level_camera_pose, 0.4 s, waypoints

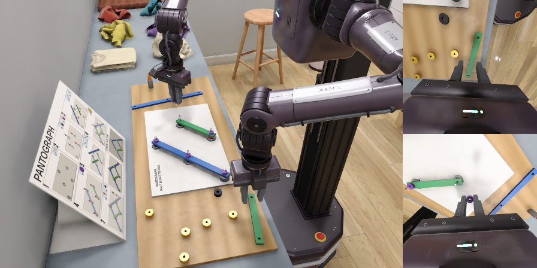R -111 656 1001, 0 100 1, -82 0 57, 16. L 109 671 559, 0 100 1, 99 0 15, 31. Base. Camera 1541, -2 63 77, 100 3 0
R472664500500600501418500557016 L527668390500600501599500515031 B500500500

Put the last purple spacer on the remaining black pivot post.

R475669489500600500417500555000 L530674384500600500600500503031 B499500500
